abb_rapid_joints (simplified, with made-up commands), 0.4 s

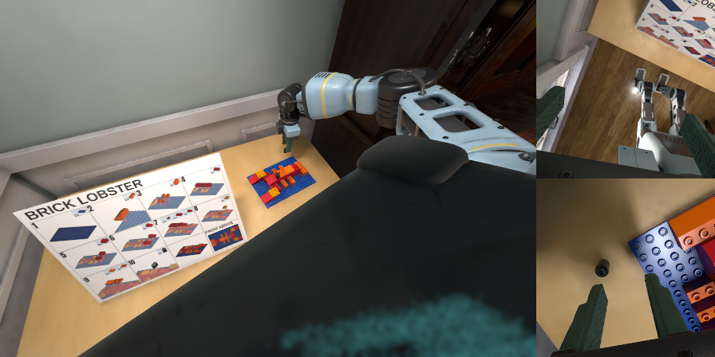R joints 101 49 -103 65 -88 68 -53, 567 -428 66, 0 0 -100, -94 35 0, 37. L joints 11 140 44 84 -40 112 -150, 371 332 633, 0 0 -100, 0 -100 0, 110. Torso joints 447. Base. Head -35 54. Camera 150 -42 611, 48 -34 -81, -58 -82 0
T_ROB_R: MoveAbsJ [100.7,48.6,-103.0,65.1,-87.7,67.8,-52.6], v10, fine, tool0;
T_ROB_R: g_MoveTo 37.3;
T_ROB_L: MoveAbsJ [10.9,139.7,43.8,83.7,-39.6,112.5,-150.5], v10, fine, tool0;
T_ROB_L: g_MoveTo 110.0;
Set_torso [447.2];
Set_base [0.0,0.0,0.0];
Set_head [-35.2,54.0];

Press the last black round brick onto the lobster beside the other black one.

T_ROB_R: MoveAbsJ [97.4,43.8,-101.4,52.0,-84.9,66.9,-59.3], v150, fine, tool0;
Set_base [-0.1,0.0,0.0];
